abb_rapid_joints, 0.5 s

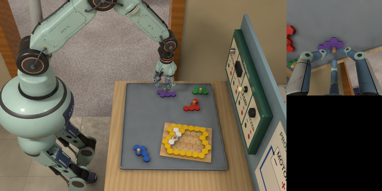R joints -15 37 97 -3 39 -113, 496 139 878, 0 0 -100, -64 77 0, 28, tips 0 -22 146, 19 11 146, -19 11 146. Torso joints 287. Base. Camera 484 -912 1898, -6 69 -72, 100 8 -1
MoveAbsJ [-15.1,37.5,96.9,-2.7,38.6,-112.8], vmax, fine, tool0;
g_MoveTo 28.4;
Set_thumb [0.0,-22.1,146.2];
Set_index [19.3,11.0,146.4];
Set_middle [-19.2,11.3,146.5];
Set_torso [287.0];
Set_base [0.0,0.0,0.0];

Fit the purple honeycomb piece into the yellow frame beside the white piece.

MoveAbsJ [-14.8,38.8,96.8,-2.5,37.3,-113.6], vmax, fine, tool0;
g_MoveTo 28.5;
Set_thumb [0.0,-22.2,146.2];
Set_index [19.5,11.0,146.4];
Set_middle [-19.3,11.2,146.4];
